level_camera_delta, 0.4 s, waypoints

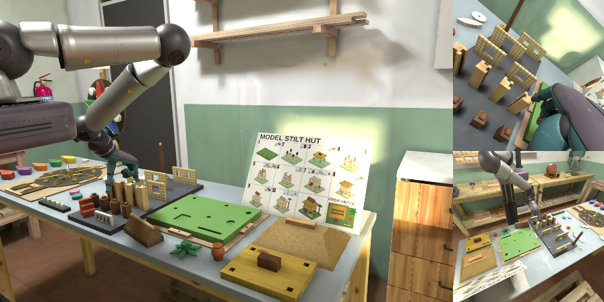R -355 334 987, 0 100 0, 56 0 83, 72, tips 15 -12 123, 15 105 124, 6 44 75, -10 40 67, -22 38 62. Base. Camera 455, -1 23 97, 100 4 0

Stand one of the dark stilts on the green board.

R499521501500499499476t500516502i500480502m500500500r500500500l501501498 B500500500
